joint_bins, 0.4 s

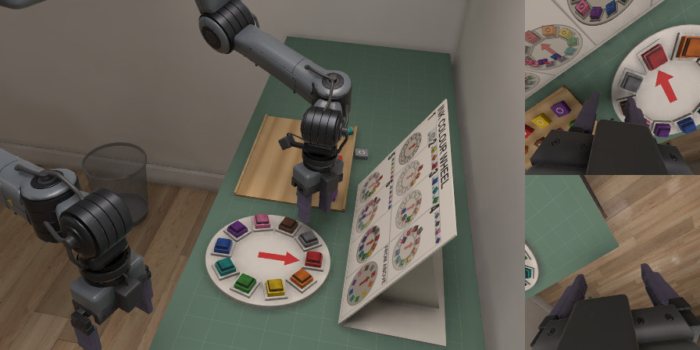R joints -14 -1 3 112 -1 -97 -2, 349 -259 957, 0 0 -100, 0 -100 0, 94. L joints 11 16 -14 75 -66 -70 53, 424 227 867, 0 0 -100, -40 -92 0, 46. Torso joints 643. Base. Camera 790 -589 1641, -41 68 -61, 85 53 2

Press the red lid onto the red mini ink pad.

128 128 128 128 128 128 128 255 107 142 169 140 116 135 162 124 128 128 128 128
